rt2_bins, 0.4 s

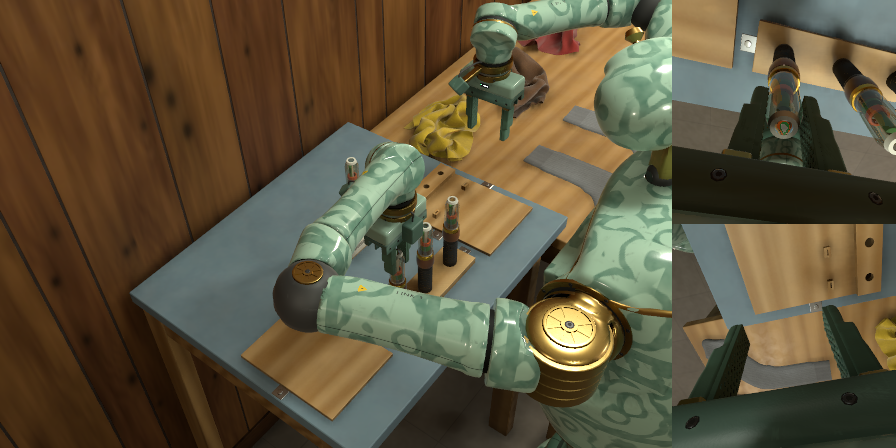R 445 -251 226, -1 0 -100, 100 -1 -1, 60. L 420 81 156, 0 0 -100, -1 -100 0, 26. Base. Camera -116 784 1097, 50 -52 -69, -77 -63 -8

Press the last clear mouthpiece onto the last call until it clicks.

0 128 128 128 128 128 128 115 129 128 125 128 128 128 255 128 128 128
